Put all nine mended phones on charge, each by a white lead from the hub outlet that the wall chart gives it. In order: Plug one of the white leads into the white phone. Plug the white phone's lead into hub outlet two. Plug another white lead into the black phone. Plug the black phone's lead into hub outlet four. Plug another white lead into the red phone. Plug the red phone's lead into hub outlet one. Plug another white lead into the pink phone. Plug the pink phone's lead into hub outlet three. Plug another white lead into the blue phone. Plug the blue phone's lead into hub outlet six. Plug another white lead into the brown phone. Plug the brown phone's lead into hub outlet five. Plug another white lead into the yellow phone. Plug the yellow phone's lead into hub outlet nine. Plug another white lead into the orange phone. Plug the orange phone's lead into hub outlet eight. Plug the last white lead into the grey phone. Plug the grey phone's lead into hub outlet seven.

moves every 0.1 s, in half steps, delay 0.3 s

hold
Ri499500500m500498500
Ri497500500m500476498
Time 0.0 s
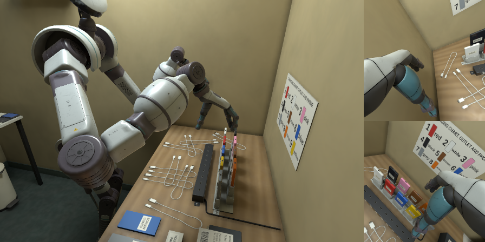C526 R538599448501600500600499508119t521486652i530630654m506630655e439587365 L525603577500600500400500492119t521513652i530370654m506370654e435638597

Ri494500500m501446482
Ri493500499m502434454
Rm502453449
Rm502480464
hold
Rm500498492
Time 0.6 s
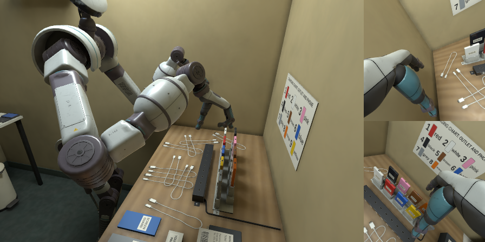C526 R538599448501600500600499508086t521486652i522626654m507559612e439587365 L525603577500600500400500492119t521513652i530370654m506370654e435638597

Rm500500494
Li499500500m500502500
Li497500500m500524498
Li494500500m500554482
Li493500499m502566454
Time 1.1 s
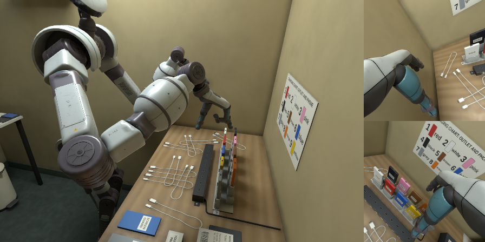C526 R538599448501600500600499508083t521486652i522625654m508554593e439587365 L525603577500600500400500492119t521514652i530370654m506370654e435638597

Lm503547449
Lm502520464
hold
Lm500502492
Lm500500494
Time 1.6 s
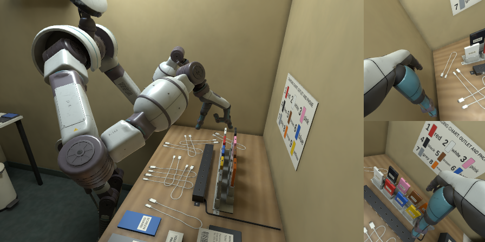C526 R538599448501600500600499508083t521486652i522625654m508555593e439587365 L524603577500600500400500492084t521514652i522374654m508445602e435638597

hold
L504502499500498498500
L508504499499496494500e489504506
L512508496501492490500e482506513
L514510496500490486500e476508516
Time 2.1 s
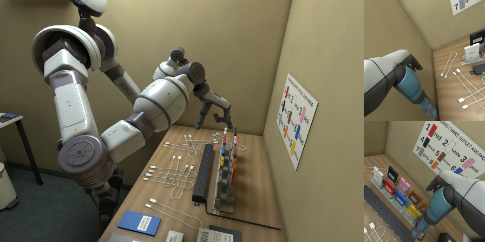C526 R538599448501600500600499508083t521486652i522625654m508555593e439587365 L525603577500600500400500492083t521514652i522375654m508446593e435638597

L517512493499490482500e468512517
L521514491499488478500e460512518
L520514487498488474500e453512523
L518514483496490470500e445514526
L515514476493492467500e442514529
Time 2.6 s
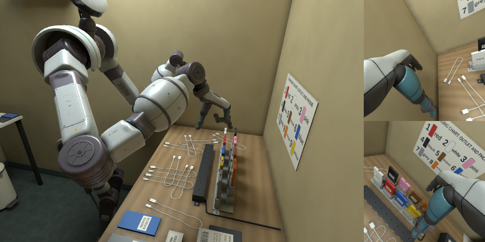C526 R538599448501600500600499508083t521486652i522625654m508555593e439587365 L530605576514599501403514483083t521514652i522375654m508446593e428640601

L512514468493494465500e436512530
L502496500500500498500
R500502502
hold
L500500500
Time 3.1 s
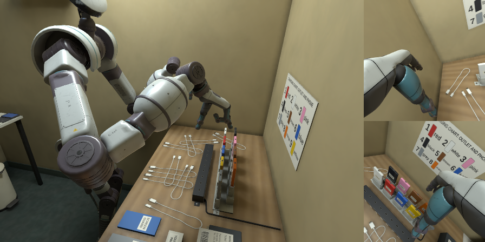C526 R538599448501600500600499508083t521486652i522625654m508555593e439587365 L533607573529596500407528477083t521514652i522375654m508446593e421642605

hold
hold
R500500502
R499502510504500501500
R499504520510500503500e502502502
R496506531515498504500e502500502
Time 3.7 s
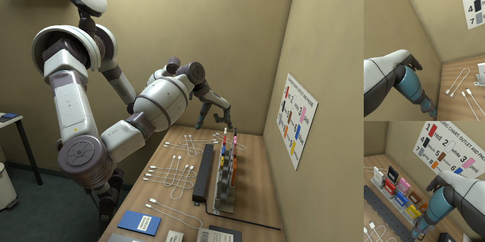C526 R538599448501600500600499508083t521486652i522625654m508555593e440587365 L533607573529596500407528477083t521514652i522375654m508446593e420642605

R494506541519498503500e502502502 L500500500
R492506554525500504500e503504504
R487508563530500510500e503506506
R486502571534500511500e505506507
R484500581540500514500e505506507
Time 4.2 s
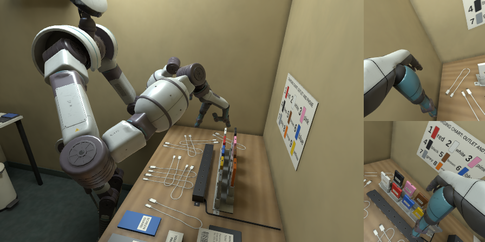C526 R537600457498599512600501509083t521486652i522625654m508555593e440588366 L533607573529596500407528477083t521514652i522375654m508446593e420642605

R478498588545502518500e505508507
R475488593550504521500e505508507
R471482595554506526500e505510509
R468472598557508532500e505510509
R469462595560508538500e508510511
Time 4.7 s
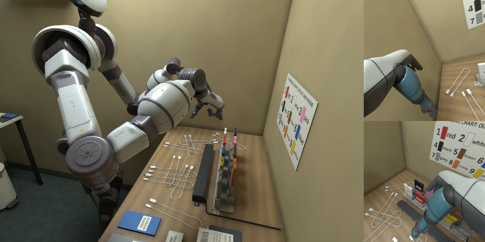C526 R531600480485587546599511510083t521486652i522625654m508555593e443590369 L533607573529596500407528477083t521514652i522375654m508446593e420642605

R471454593563510543500e508512511
R474446587566512551500e508514511
R479438578567514557500e508514513
R488434568566514563500e508514515
R500432557565516569500e509512517
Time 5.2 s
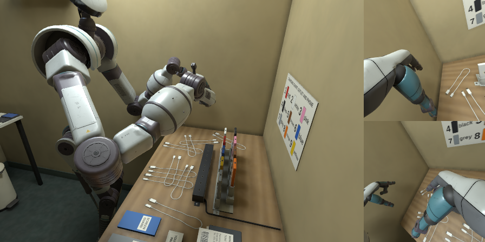C526 R522588508467542585591539516083t521486652i522625654m508555593e446593372 L533607573529596500407528477083t521514652i522375654m508446593e420642605

R513436547566516575500e509514517
R525444535564516582500e511514517
R538454523561516586500e511514517
R550466513560516590500e511514517
R559484506558516593500e511514519
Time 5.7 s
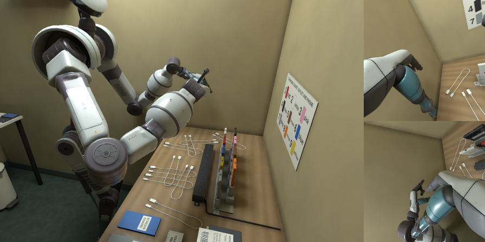C526 R521567525478466591557572540083t521486652i522625654m508555593e449596377 L533607573529596500407528477083t521514652i522375654m508446593e420642605

R567506500556516595500e511512519
R572512494557516597500
R575508487556516595500
R574504481556516591500
R570508480555514587500
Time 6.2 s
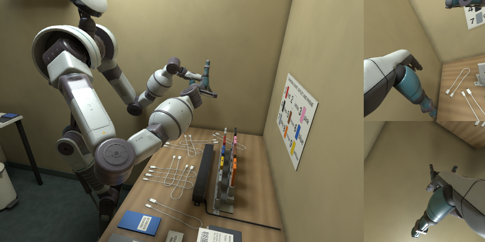C526 R539560526540430559500564576083t521486652i522625654m508555593e452600382 L533607573529596500407528477083t521514652i522375654m508446593e420642605

R562522483553514587500
R553534486551514588500
R539542492551514586500e525494517
R526552498548514582500e523496517
R515556504544514580500e523496517
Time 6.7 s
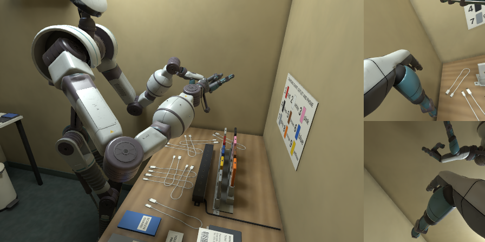C526 R561565520593469521479506598083t521486652i522625654m508555593e458599387 L533607573529596500407528477083t521514652i522375654m508446593e420642605

R505556509542514579500e521494519
R494558513539514575500e521494517
R482554515535514572500e520494515
R474554518530514568500e518496516
R468546519526514565500e518492516
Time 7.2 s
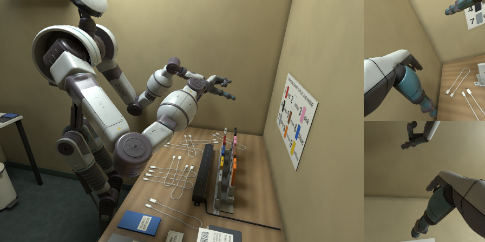C526 R566583520592539511508456590083t521486652i522625654m508555593e464599392 L533607573529596500407528477083t521514652i522375654m508446593e420642605

R464542517521514562500e518492514
R460538518518514556500e516494514
R460532516516514552500e514494512
R460524516513512547500e514492512
R462522514510510543500e514494510
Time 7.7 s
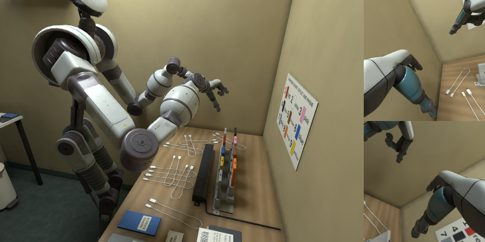C526 R556599525554582517549453573083t521486652i522625654m508555593e468598396 L533607573529596500407528477083t521514652i522375654m508446593e420642605

R463518511508510539500e511496508
R467514509505508534500e509496509
R471510508504506528500e509496507
R475510506503506522500e507498505
R480506505503506518500e505498505
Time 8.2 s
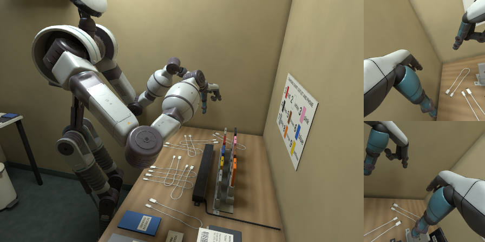C526 R544606529519596522572471563083t521486652i522625654m508555593e471596399 L533607573529596500407528477083t521514652i522375654m508446593e420642605

R486502504502504512500e505496503
R492502503501500506500
hold
hold
hold
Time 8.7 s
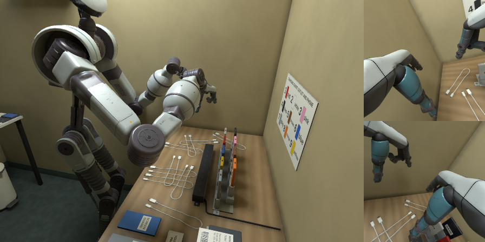C526 R538608530504597524579482558083t521486652i522625654m508555593e472596400 L533607573529596500407528477083t521514652i522375654m508446593e420642605

hold
B499499500
B498497500
B495493500
B491488500
B488484501
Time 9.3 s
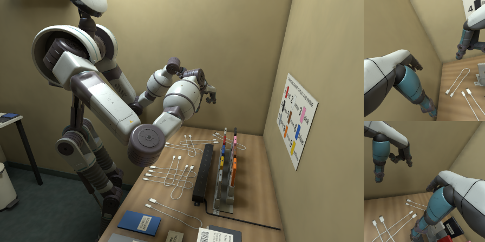C526 R537608530504597524579482559083t521486652i522625654m508555593e472596400 L533607572529596500407528477083t521514652i522375654m508446593e420642604

R497496494500502500500 B485480501
B483477501
B481474501
B479471501
B477468501
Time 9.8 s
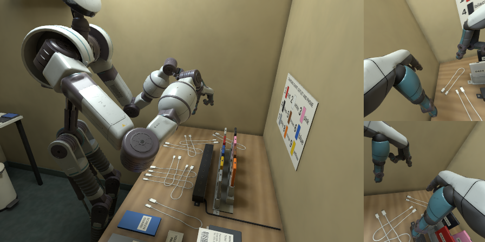C526 R531608520504597524579483558083t521486652i522625654m508555593e466596390 L527607563529596500407528477083t521514652i522375654m508446593e414642594

B475466501
B474465501
B473464501
B472463501
B472462501
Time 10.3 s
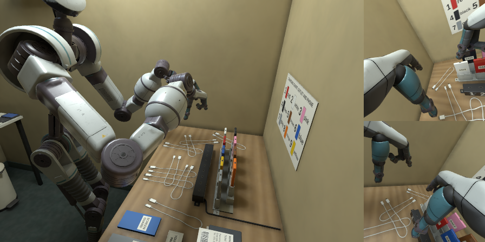C526 R520608502504597524579482559083t521486652i522625654m508555593e455596372 L515607545529596500407528477083t521514652i522375654m508446593e402642576

B473462501
B473463501
B474464501
B475466501
B476468502
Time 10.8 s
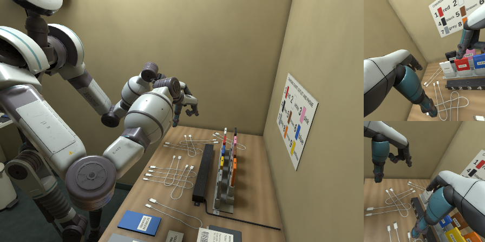C526 R506608481504597524579482559083t521486652i522625654m508555593e442596350 L501607523529596500407528477083t521514652i522375654m508446593e388642554

B478470501
B480473501
B483477501
B485480501
B488483500
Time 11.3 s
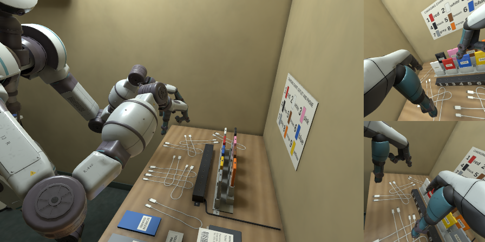C526 R495608463504597524579482559083t521486652i522625654m508555593e432596332 L490607505529596500407528476083t521514652i522375654m508446593e377642536

B490487500
B493491500
hold
hold
hold
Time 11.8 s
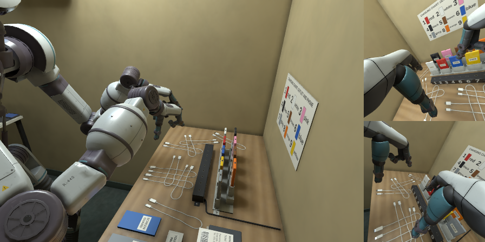C526 R489608454503597524578482559083t521486652i522625654m508555593e426596324 L484607497529596500407528476083t521514652i522375654m508446593e371642527

hold
hold
hold
hold
hold
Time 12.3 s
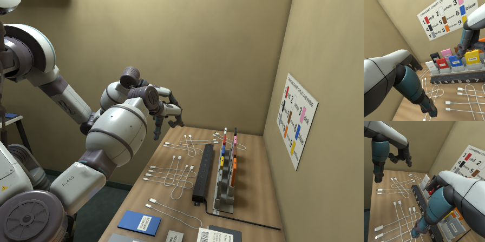C526 R490608455503597524578483560083t521486652i522625654m508555593e427596324 L485607497529596500407528476083t521514652i522375654m508446593e371642527

R500502502
hold
hold
R504510501498506500500t500503501i500496501 L502502500504504499500t500497501i500504501
R509524507496512503500t500506501i500493500 L506508501508512501500t500493501i500507500
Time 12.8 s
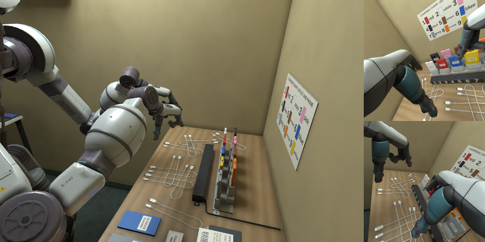C526 R490608455503597524578483559083t521486652i522625654m508555593e426596324 L484607497529596500407528476083t521514652i522375654m508446593e371642527

R516548514493522507500t500509501i500491500 L513518504512522500500t500491501i500509500
R523566519487532508500t500511501i500492499 L519522505516530500500t500490500i500508499
R530584524485540510500t500511500i500492499 L523530509522536501500t499490500i499508499
R532594528483546511500t500511500i500496500 L526532510526542500500t500489500i500509500
R532596528483544511500t500502500i500497500e515534587 L526536514526546498500t500489500i500510500
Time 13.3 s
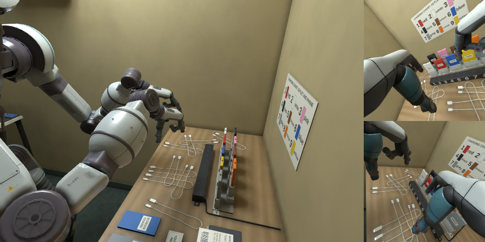C526 R493618457502598519588489547068t522496653i522614655m508555593e428601331 L487610497529596505405529493068t522504653i522386655m508446593e370640534

R530590526483542509500t500511500i500486500m500500498e514526583 L525536521524548497500t500489500i500511500
R528584526485536506500t500502500i500499500m500500501e510524579 L522536527524546497500t500489500i500511500
R524582527487530506500t500505500i500497500m500499500e505524574 L521536535523546495500t500489500i500511500
R520570523490524503500t500498500i500507500m500500501e503520562 L523534547525548490500t500489500i501511500
R515558520492518503500 L523534559525546488500t500490500i501511500
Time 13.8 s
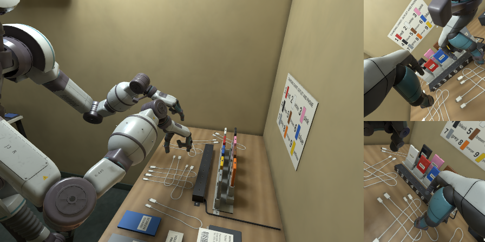C526 R501643464496600506599504510048t522509654i522602655m508555592e431610353 L494620502534592517412525539043t521487653i522402655m508446593e367630553

R510540513494512501500 L523528573522542487500t500491500i501511500
R505524507496508501500 L522520584520538485500t500491500i500505500
R503512504 L521514586518530483500t500490500i500505500
R500504502 L517510578514524486500t500499499i500504499
L510506557511516490500t501490498i502515497m500500498
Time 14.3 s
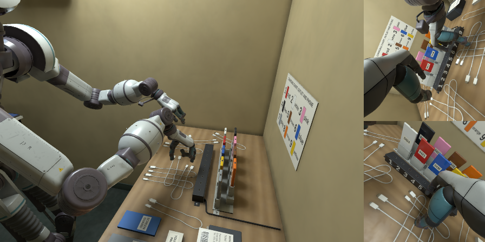C526 R505656468492600501600508494053t522508654i522609655m508554593e431614365 L501627519551583521438519576020t521472653i523418655m508446593e360614575

L507500537507510493500t500499500i500501500m500500501
L504502516t500498501m500500501
L501500506t500500501i500497501m500500501
Lt501489497i502511497m500500497
Lt500499500i500499500m501500500
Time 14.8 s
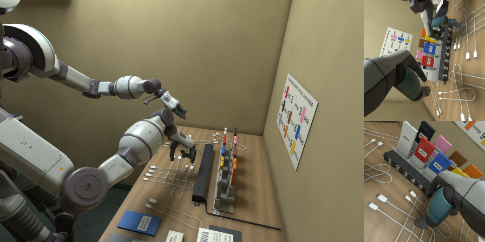C526 R505657468493600500600507494053t522508654i522609655m508554593e431614366 L504628533561576521450516585010t522465653i524423654m508446593e356604584

R500500502 Li499495501m500500501
R507508509
R513516518502500498500
R520528529
R523536533
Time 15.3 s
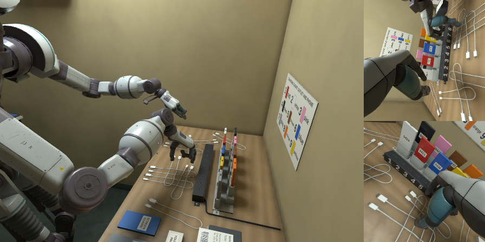C526 R506657469493600500600507494053t522508654i522609655m508554593e431614367 L504628533561576521450516585009t522463653i524422655m508446593e356604584

R518538528
R512540514502500498500
R505536507e495506507
R502528502
R502518500
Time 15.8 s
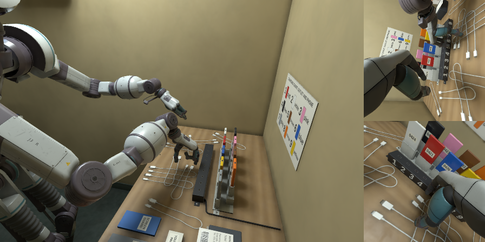C526 R510667476493600501600507494053t522508654i522609655m508554593e431615375 L504629533561577521450516585009t522463653i524421655m508446593e356604584

R500514500
R500506500
R500502500
hold
hold
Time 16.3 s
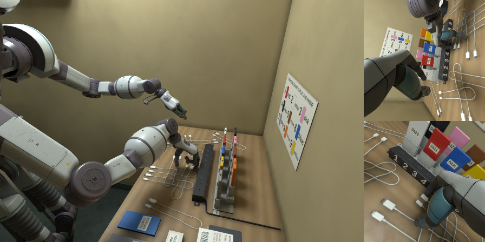C526 R511672476494600502600506494053t522508654i522609655m508554593e430616375 L504629533561577521450516585009t522463653i524421655m508446593e356604584

R494500501
R488500504
R481500507
R475500508
R473500508
R475500508
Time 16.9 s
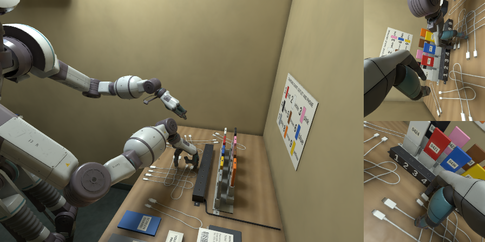C526 R509672477494600502600506494053t522508654i522609655m508554593e429617375 L504629533561577521450516585009t522463653i524421655m508446593e356604584

R481500507
R486502504
R492500503
hold
hold
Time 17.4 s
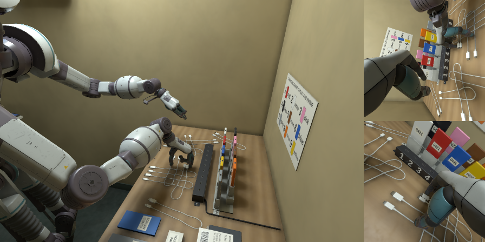C526 R503672479494600502600506494053t522508654i522609655m508554593e427619375 L504628533561576521450516585009t522463653i524421655m508446593e356604584

hold
hold
hold
R502496500t500503500i500497500
R504490497t500505498i500493496
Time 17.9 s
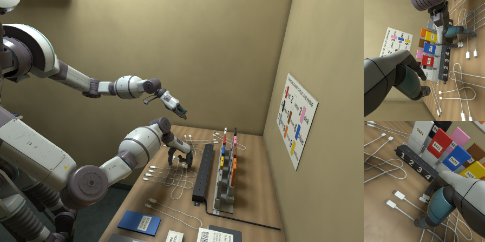C526 R502672479494600502600506494053t522508654i522609655m508554593e427619375 L504629533561576521450516585009t522463653i524421655m508446593e356604584

R509484493500498498500t500508493i500490491e511488490
R514482486499496496500t502511485i502490486
R525488474499494494500t502510482i502492485
R530498469499492494500t501507487i502492490
R526500472499494494500t501507494i502491495
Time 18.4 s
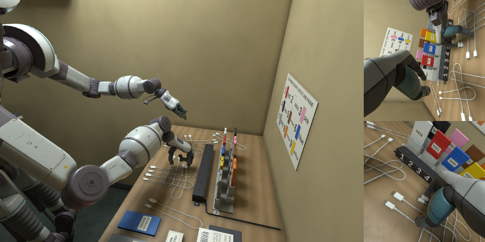C526 R504669478495600501600505495040t522516649i522598648m508554593e429617373 L504629533561576521450517585009t522463653i524421655m508446593e356604584

R517500481499496496500t500508498i501490499
Rt500509500i501495500
R502500498t500506500i501495500
Rt500506500i500496500
Rt500497499i500498499
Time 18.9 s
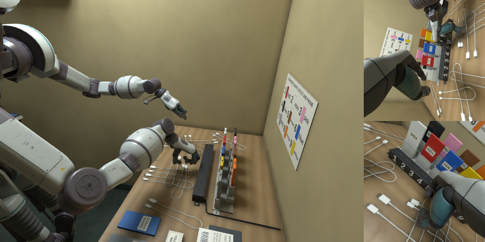C526 R510668471500600500600500500019t524529633i525584635m508554593e429616368 L504629533561576521450516585009t522463653i524421655m508446593e356604584

Rt501503497i501492497m500500497
Rt500499500i500499500m501500500
Rt500503501m500500501
R500502502t500499501i500501501
R500506514t500503499i500496499m500500498
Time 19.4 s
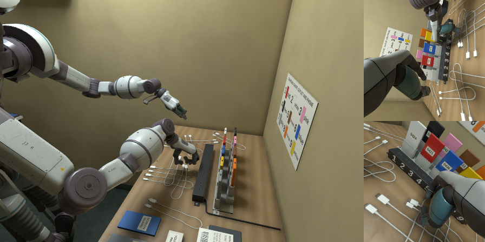C526 R510668471500600500600500500010t524535632i527577634m508554591e429616368 L504629533561576521450516585009t522463653i524421655m508446593e356604584

R502508528t500501500i500500501m499500500
R502514544500498498500i500500501m500500501
R504518554t500501501i500502501e507498547
R501522550e505498546
R503522538502500498500i500501500
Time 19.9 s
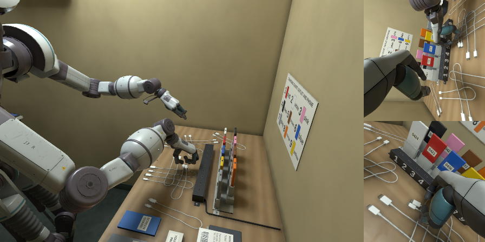C526 R510670476500600500600500501009t524537633i526577635m508554592e429617373 L504628533561576521450516585009t522463653i524421655m508446593e356604584

R501526522
R499526504
R499516492
R501508482
R501504480
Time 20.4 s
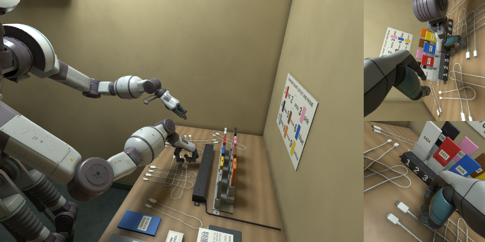C526 R511676486501600501600499501008t524538634i526578636m509554593e429618382 L504629533561577521450516585009t522463653i524421655m508446593e356604584

R499502480
R499500480
R501502482
R501502490
R499504494
